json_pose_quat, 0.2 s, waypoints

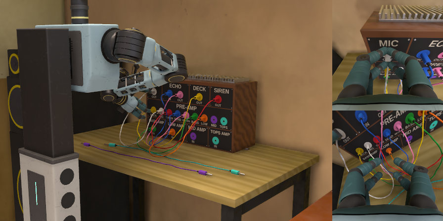R 417 56 171, 87 -3 -49, -26 -88 -40, 24, tips 19 -20 131, 19 20 131, -19 20 131, -19 -20 131. L 572 172 251, 95 0 -33, 0 -100 0, 0, tips 18 3 130, 19 -6 132, -19 -6 131, -19 7 131. Base. Camera -914 -1268 511, 73 66 -18, 67 -75 0
{"right": {"position": [0.417, 0.056, 0.171], "rotation": [0.110, -0.834, 0.222, -0.492], "gripper": 0.024, "thumb": [0.019, -0.020, 0.131], "index": [0.019, 0.020, 0.131], "middle": [-0.019, 0.020, 0.131], "ring": [-0.019, -0.020, 0.131]}, "left": {"position": [0.572, 0.172, 0.251], "rotation": [0.000, 0.814, 0.000, 0.581], "gripper": 0.000, "thumb": [0.018, 0.003, 0.130], "index": [0.019, -0.006, 0.132], "middle": [-0.019, -0.006, 0.131], "ring": [-0.019, 0.007, 0.131]}, "base": [0.000, 0.000, 0.000]}

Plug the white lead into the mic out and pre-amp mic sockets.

{"right": {"position": [0.415, 0.010, 0.160], "rotation": [0.051, -0.822, 0.282, -0.492], "ring": [-0.019, -0.021, 0.131]}, "left": {"position": [0.573, 0.172, 0.249], "rotation": [-0.001, 0.809, 0.001, 0.588], "gripper": 0.013, "thumb": [0.018, 0.019, 0.130], "index": [0.019, -0.020, 0.131], "middle": [-0.019, -0.019, 0.131], "ring": [-0.019, 0.020, 0.131]}}
